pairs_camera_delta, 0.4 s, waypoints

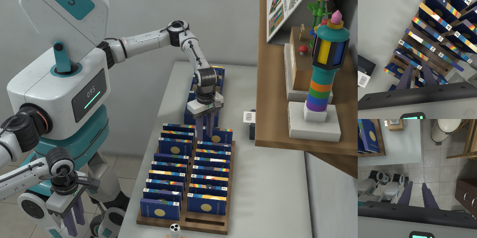R -296 312 1244, 1 79 62, -36 58 -73, 32. L 96 61 1612, 2 79 62, -84 35 -42, 32. Base. Camera 1191, -1 -79 -62

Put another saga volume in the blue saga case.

R: position x=+0 y=+0 z=+0 rotation rx=+0.1 ry=+0.0 rz=+0.0 | L: position x=-14 y=+78 z=-70 rotation rx=-1.0 ry=-31.9 rz=-25.0 | base forward=+0 left=+0 turn_left=+0.0
